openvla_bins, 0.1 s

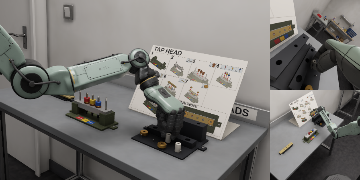R 112 145 980, -1 97 25, 78 17 -60, 2, tips 18 40 149, 21 70 150, 8 52 80, -13 49 71. Camera 453, 6 -95 -29

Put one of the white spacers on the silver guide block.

126 122 127 128 125 127 0 128 128 128 128 128 128 128 128 128 128 128 128
